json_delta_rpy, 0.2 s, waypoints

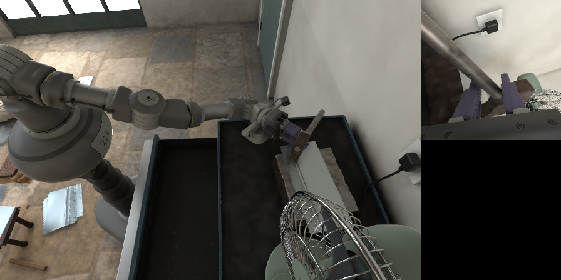R 815 -101 1065, 66 -74 12, -15 2 99, 34. Camera 593 -489 1647, -7 57 -82, 100 1 -8

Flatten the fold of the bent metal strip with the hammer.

{"arm": {"position": {"x": 1.9, "y": -1.3, "z": -1.6}, "rotation": {"roll": 0.4, "pitch": 1.9, "yaw": -0.2}, "grip": 0.01}}
